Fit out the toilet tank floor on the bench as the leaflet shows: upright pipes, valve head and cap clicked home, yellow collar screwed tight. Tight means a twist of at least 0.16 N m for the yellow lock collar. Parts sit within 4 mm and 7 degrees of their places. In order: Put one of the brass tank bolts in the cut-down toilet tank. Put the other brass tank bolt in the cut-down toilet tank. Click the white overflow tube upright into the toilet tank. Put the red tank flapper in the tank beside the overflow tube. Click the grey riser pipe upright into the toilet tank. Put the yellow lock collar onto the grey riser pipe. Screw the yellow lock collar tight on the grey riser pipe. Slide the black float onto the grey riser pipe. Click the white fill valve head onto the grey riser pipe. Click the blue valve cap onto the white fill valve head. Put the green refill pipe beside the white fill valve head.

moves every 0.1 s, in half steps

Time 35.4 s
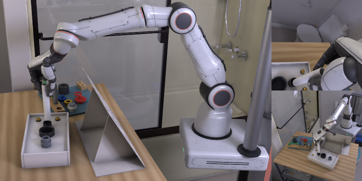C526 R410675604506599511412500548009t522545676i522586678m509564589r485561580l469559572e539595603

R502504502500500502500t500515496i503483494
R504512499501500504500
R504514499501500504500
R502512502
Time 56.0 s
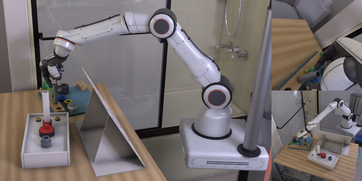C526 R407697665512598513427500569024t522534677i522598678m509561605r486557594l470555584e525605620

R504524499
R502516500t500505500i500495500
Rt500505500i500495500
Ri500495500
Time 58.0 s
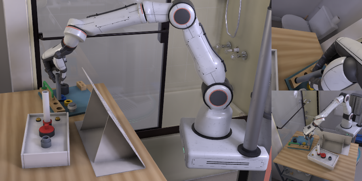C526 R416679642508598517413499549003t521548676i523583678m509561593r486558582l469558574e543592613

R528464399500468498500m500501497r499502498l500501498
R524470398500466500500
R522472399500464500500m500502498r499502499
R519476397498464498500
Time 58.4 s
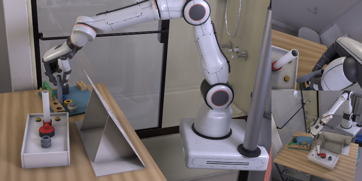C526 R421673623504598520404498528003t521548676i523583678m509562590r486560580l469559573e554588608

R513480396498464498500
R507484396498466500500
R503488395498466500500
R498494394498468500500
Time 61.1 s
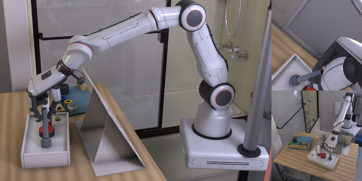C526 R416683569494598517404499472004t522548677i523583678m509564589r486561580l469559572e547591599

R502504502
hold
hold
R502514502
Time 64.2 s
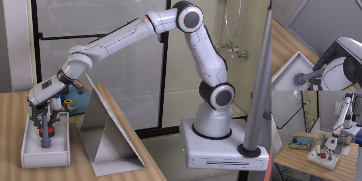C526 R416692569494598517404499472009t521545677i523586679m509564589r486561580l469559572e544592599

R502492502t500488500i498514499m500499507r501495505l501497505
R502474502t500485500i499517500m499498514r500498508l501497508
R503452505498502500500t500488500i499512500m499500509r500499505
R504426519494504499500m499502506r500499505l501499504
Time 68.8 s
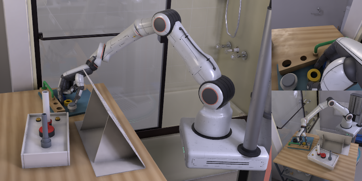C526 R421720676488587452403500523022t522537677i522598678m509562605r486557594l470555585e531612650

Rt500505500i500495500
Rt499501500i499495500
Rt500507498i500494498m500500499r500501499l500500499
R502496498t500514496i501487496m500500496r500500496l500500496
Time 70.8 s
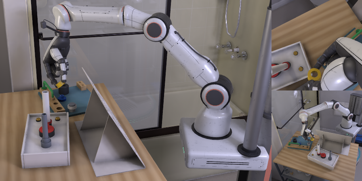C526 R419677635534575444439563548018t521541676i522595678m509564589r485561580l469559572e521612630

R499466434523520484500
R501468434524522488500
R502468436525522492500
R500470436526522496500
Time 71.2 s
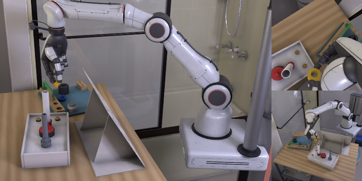C526 R418670622530583453453556569018t521541676i522596678m509564589r485561580l469559572e521609620

R502474436527522500500
R504476437526522504500
R504478437525522509500
R504480437525522511500
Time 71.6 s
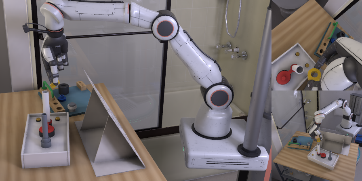C526 R418666609518592465465539585018t521541676i522595678m509564589r485561580l469559572e526604609

R504484437524522513500
R507486439521522518500
R506490437519520522500
R507492439518518523500
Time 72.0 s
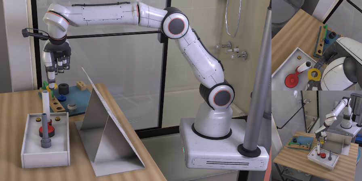C526 R418664598502597477474522594018t521541676i522595678m509564589r485561580l469559572e533599601

R507496439516518525500
R505498439514518525500t503514496i502485496r500501499
R506504437513518528500t502508498i501490498
R506510435509516531500t502507498i501491498
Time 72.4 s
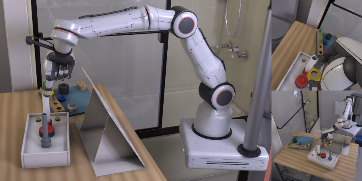C526 R418664583476597491486506599019t522540676i522596678m509564589r486561579l469559572e539596594

R506516437507514531500i501492498
R507522439507514531500
R506530445505512530500
R506536455502510526500t500508499
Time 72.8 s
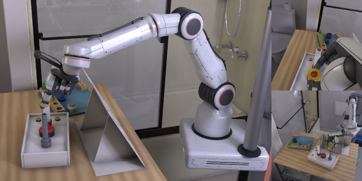C526 R418670570454589499495499600019t522540676i522595678m509564589r486561579l469559572e542596588

R505532478500506516500
R503526495499502506500
R502514502498500502500t501510497i501491498
Rt501508498i500493499
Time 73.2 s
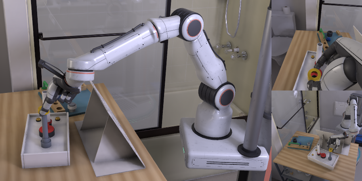C526 R418675568449586499497499600019t522540676i522595678m509564589r486561579l469559572e542596586

hold
hold
hold
hold
R501498506
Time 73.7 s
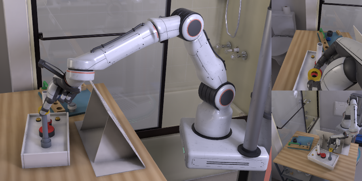C526 R418675568449586499496499600019t522540676i521596678m509564589r486561579l469559572e543596586

R502498508
hold
hold
R502500502504500499500
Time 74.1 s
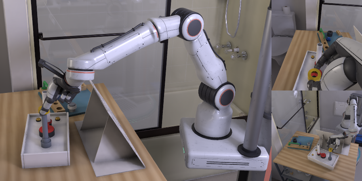C526 R417675569449586499496499600019t522540676i521596678m509564589r486561579l469559572e543596586

R500506502505500497500
R500508502
R500508502
R502508502
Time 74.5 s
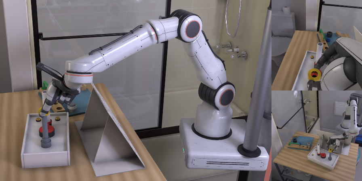C526 R417677569451587501496497600019t522540676i521596678m509564589r486561579l469559572e541597585

R502508502
R502504502
hold
Rt500507499i502492498
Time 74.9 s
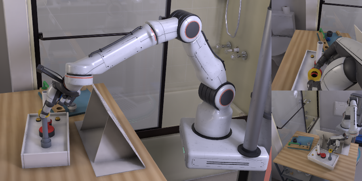C526 R417678569451587501496496600019t522540676i521596678m509564589r486561579l469559572e541597585

hold
R503500503
R503512503
R502526502
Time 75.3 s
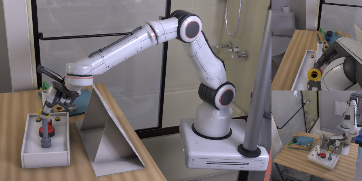C526 R417679569451587501496497600019t521539677i522595678m509564589r486561579l469559572e541598585

R502540502
R502552502
R503568503
R502578502
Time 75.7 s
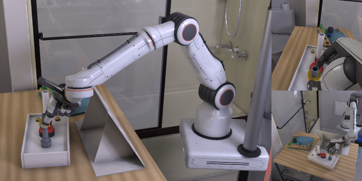C526 R417689569451587501497497600019t521539677i522595678m509564589r486561579l469559572e538600583

R502568502
R502542502t501510498i501491498
R503526503t501512497i501489497
R503522503t501508498i500493498
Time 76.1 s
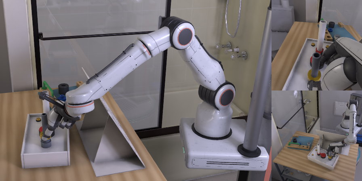C526 R417703569451587501497497600019t521540677i522595678m509564589r486561579l469559572e534603581

R502512502
Ri501493499
Rt501509498i502490498
Rt501507499i501492499
R502500502500502500500t501506499i501493499
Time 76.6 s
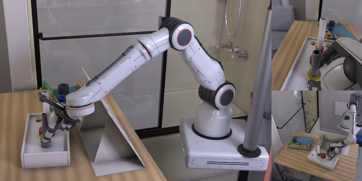C526 R417704569451587501496497600019t522540676i522596678m509564589r486561579l469559572e534603581

R502502502499510504500t500502500i500498500
R502504502500518510500t500499500i500501500
R504506501499522513500t500499500i500502500
R504508501499524513500t500499500
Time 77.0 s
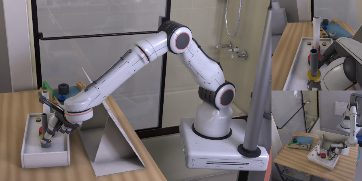C526 R418705569445583507510498599022t521538677i522597678m509564589r486561579l469559572e532606579

R504504501498524511500
R504504501498522511500i500499500
R502502502499514506500
R500500502t500501499
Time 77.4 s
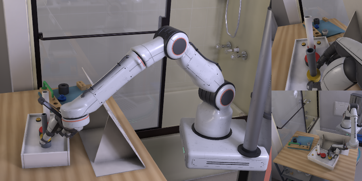C526 R418706569442580514523499597022t521537677i522597678m509564589r486561579l469559572e529610575

Rt500502499
hold
R498498500
R480498494
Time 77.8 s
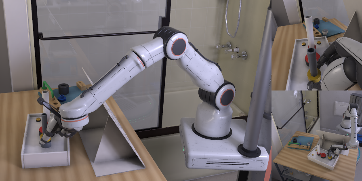C526 R417706569442580514523499597022t521537676i522596678m509564589r486561579l469559572e529610575

R466498487t501502500
R488498492r501500500l499500500
R521496501t500499500i500497499
R539496499i500496499
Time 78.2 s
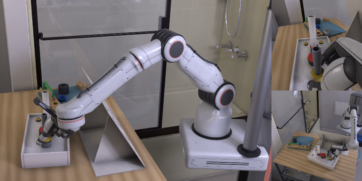C526 R415706568442580515523499597022t521539676i522599678m509564589r486561579l468559572e527612574

R540496489r499500500l501500500
R536496477i500495499
R530498479i500494499
R525500519i500493498
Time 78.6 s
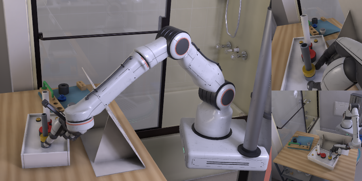C526 R423706564442580514523499597022t521538676i521596678m509564589r486561579l468559572e531609574

R520500561i501494499
R501498551t500498500i501500500m500500503r500499502l501498503
R481498508i500503501m500496506r500498506l501499504
R466500495m500496506r500498506l501500504
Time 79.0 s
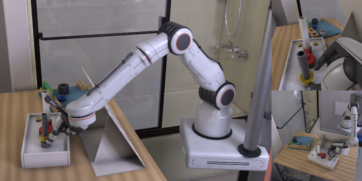C526 R421706571442580514522500597023t518534676i522595677m509562593r486559583l469558576e532606577

R460500505t505502501i500502501m500498504r500498504l501500502
R463498519t506503501m500501502r500499502l500499502
R470500521t506507500m500501502r500500502
R477498491t504509499m500501502r500500501l501499502
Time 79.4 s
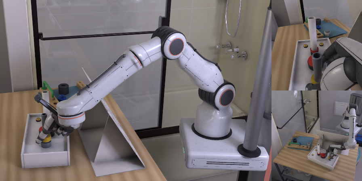C526 R413706573442581514523499597026t523532677i522597678m509561597r486558587l468557578e528611577

R487496460t502509499
R510496465t499503500m500501502r500500501l501499502
R531498491t498498500i499500500m500500503r500500503l500500502
R539496499m500500503l500500502
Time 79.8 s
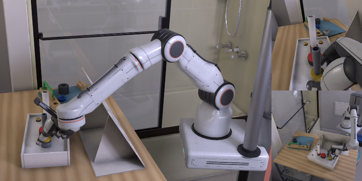C526 R415706568442580515523499597022t523538677i522599679m509562599r486558588l469556580e527612574

R539496491m500500503r500499502l501500502
R534498478t499499500i500497499m500500503r500499501
R530500479i500495499
R525500521
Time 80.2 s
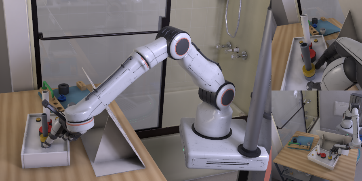C526 R423706564442580514523499597023t522536677i521598678m509561602r486557591l470556582e531609574

R519500563i500495499
R499498549i500499500m499501501r500500501l500499501
R479498509i500501500m499501502r500500502l500499502
R466500495
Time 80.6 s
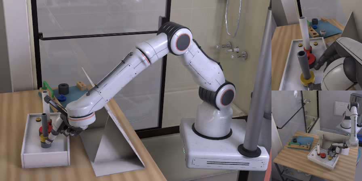C526 R421706571442580514522500597026t518533677i522597678m509562603r486557592l470555583e532607577

R462500505t504503500
R463500519t505505500m500500501
R470498521t505507499
R478496493t504509499
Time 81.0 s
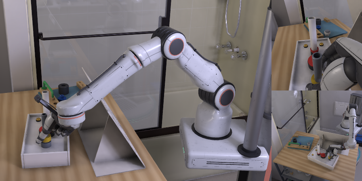C526 R414706573442581514523499597028t522531677i522598678m509562604r486557593l470555584e528611577

R489496460t502509498
R510498465t500503499
R529498491t498498500r500500501
R539496499
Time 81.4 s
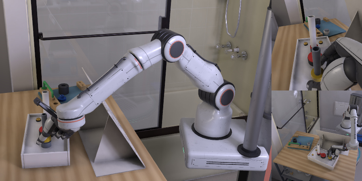C526 R415706568442580515523499597021t523538676i522599678m509562604r486557593l470555584e527612574

R541496491
R534498478t499498501i499497500
R526500480i500496499
R523500521i500495499
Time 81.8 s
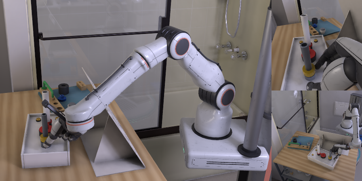C526 R423706564442580514523499597024t521535677i521598678m509562604r486557593l470555584e531609574

R519500563
R501498551i500499500m500500501
R479498509i500501500l500500501
R466498495t503504499
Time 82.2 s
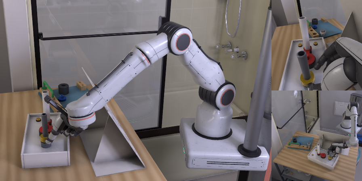C526 R422706571442580513522500597025t518533677i522597678m509562605r486557593l470555584e532607577

R460500505
R463500519t505505499
R470500521t505507499
R477496491t504510499
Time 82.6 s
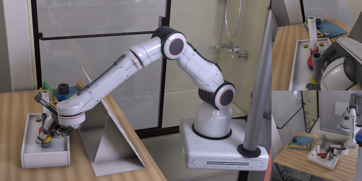C526 R413706573442581514523499597026t522532677i522598678m509562605r486557594l469555585e528611577

R489496460t502509499
R510496465t500503500
R529498493t498498500
R539498499t498497500
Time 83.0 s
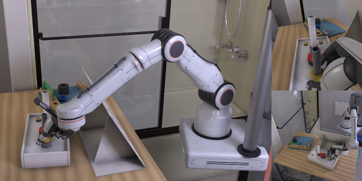C526 R416706568442580514523499597022t523537676i522600678m509562605r486557594l469555585e527612575

R539498489i499497500
R532496478
R527498473
R514498482i500495499
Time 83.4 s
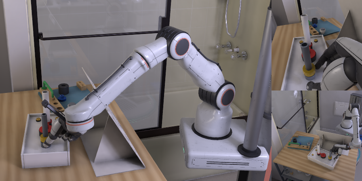C526 R422706563442580514523499597024t522536676i521600678m509562605r486557594l469555585e531610573

R505498495i500495499
Ri500495499
hold
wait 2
R511500540i501497500
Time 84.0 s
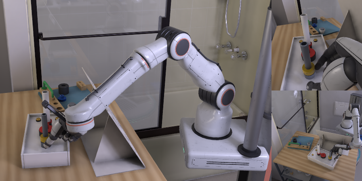C526 R422706563442580514523499597023t522536676i521597678m509562605r486557594l469555585e531610573

R517500574
R500498555i500500501
R479498507i500502500
R464500496t502503500
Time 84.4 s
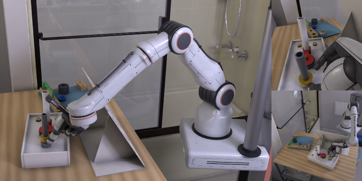C526 R422706571442580513522500597024t518533676i522596678m509562605r486557594l469555585e532606577

R460500505t504503501
R464500521i499501500
R470500523t505507500
R478498493t503509499
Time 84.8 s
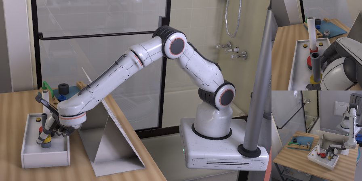C526 R415706573442580514523499597029t521529678i522597678m509562605r486557594l469555585e528611577

R489496460t502509498
R510498465t500503499
R529498493t499498500
R539498499
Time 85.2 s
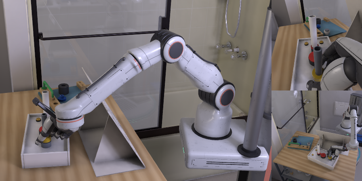C526 R415706568442580515523499597022t523538676i521599678m509562605r486557594l469555585e527612575

R540498489t499498500
R532498478t499499500i500497499
R527498482
R523500521i500496499
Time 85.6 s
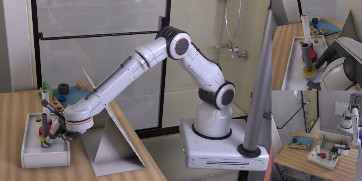C526 R422706564442580514523499597024t522536676i521599678m509562605r486557594l469555585e531609574

R519500563i500496500
R501500549i500500501
R479498509
R465500498
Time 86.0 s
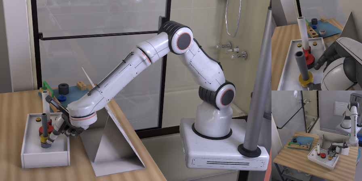C526 R423706572442580513522500597025t519533677i522597678m509562605r486557594l469555585e532607577

R460500505t504503500
R463500519
R470500521t505507500
R480496492t504509499
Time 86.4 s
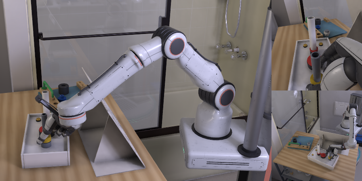C526 R414706573442580514523499597028t521530677i522598679m509562605r486557594l469555585e527611577

R489496460t502509499
R508496465t500504499
R529498493t498499500
R539498499t498497500
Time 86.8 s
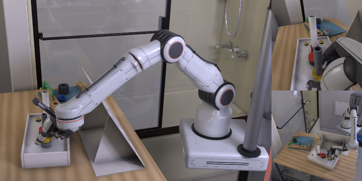C526 R415706568442580515523499597021t523538676i522599679m509562605r486557594l469555585e528612575

R539498489i499498499
R532498478
R526498480
R523498521i500496499
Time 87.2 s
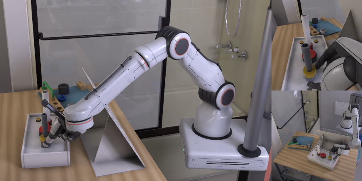C526 R422706564442580514523499597024t522536676i521599678m509562605r486557594l469555585e531609574

R521500563
R501500549i500499500
R479498507i500501500
R464500496
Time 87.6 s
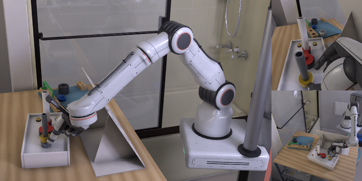C526 R422706571442580513522500597024t518534676i521597678m509562605r486557594l469555585e532606577

R460500505t504502500
R461500519t505504500
R470500521t506507500
R478496493t504509500
